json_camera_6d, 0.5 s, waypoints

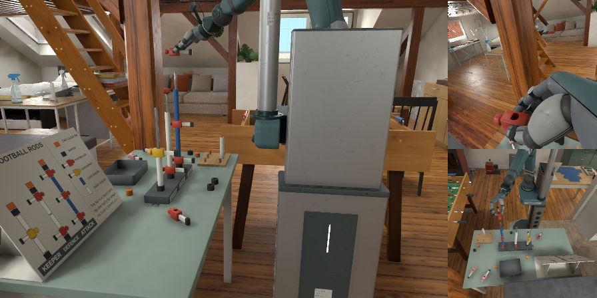R -184 -381 1274, -78 61 12, -8 -29 95, 17, tips 16 30 124, 21 63 125, 4 62 125. Base. Camera 504, 0 -96 -28
{"arm": {"position": [-0.184, -0.381, 1.274], "rotation": [-0.618, -0.737, -0.274, -0.082, -0.285, 0.955], "gripper": 0.017, "thumb": [0.016, 0.030, 0.124], "index": [0.021, 0.063, 0.125], "middle": [0.004, 0.062, 0.125]}, "base": [0.000, 0.000, 0.000]}

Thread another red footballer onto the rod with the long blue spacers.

{"arm": {"position": [-0.184, -0.333, 1.286], "rotation": [-0.617, -0.737, -0.275, -0.086, -0.284, 0.955], "gripper": 0.002, "thumb": [0.017, 0.042, 0.121], "index": [0.021, 0.056, 0.123], "middle": [0.004, 0.057, 0.123]}, "base": [0.000, 0.000, 0.000]}
